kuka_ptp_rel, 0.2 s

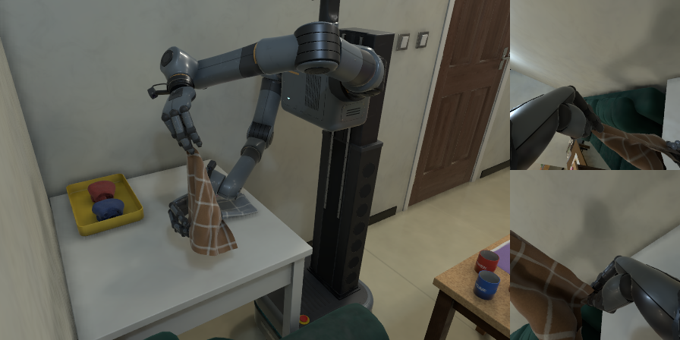R joints 17 -2 -39 73 -13 -3 106, 608 165 916, 20 97 -15, 98 -20 0, 0, tips 16 38 124, 24 51 125, 6 49 125, -13 47 121. L joints 106 47 -98 100 74 -115 111, 597 179 1141, -14 42 -89, -60 -75 -26, 0, tips 10 -54 119, 23 -37 120, 6 -60 130, -13 -48 120. Torso joints 685. Base. Camera 861 925 1477, -46 -76 -46, -86 51 0

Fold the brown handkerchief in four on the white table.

L: GRIP(0.2)
